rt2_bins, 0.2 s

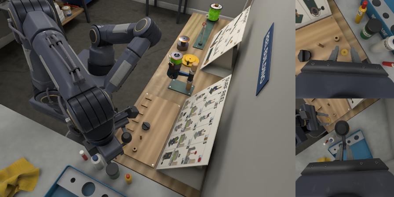R 448 -352 285, 0 1 -100, 89 -45 0, 9. L 391 -214 40, 51 -34 -79, -55 -83 0, 38. Base. Camera 624 -494 802, -24 57 -79, 91 41 2

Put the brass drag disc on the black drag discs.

0 128 128 128 128 128 128 255 128 128 117 128 128 128 167 128 128 128
